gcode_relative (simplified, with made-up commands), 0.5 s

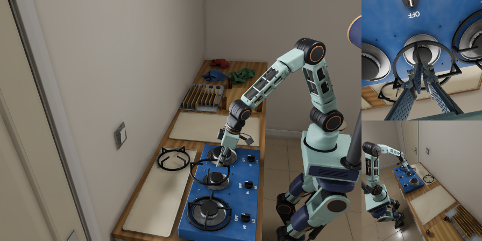R 475 255 1033, 26 2 -97, -7 100 1, 5. Base. Camera 339 1294 1886, 24 -82 -51, -97 -25 -5

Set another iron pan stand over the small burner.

G91 G1 X-29.3 Y3.4 Z-5.5 A0.0 B-0.1 C-3.8 S0.0
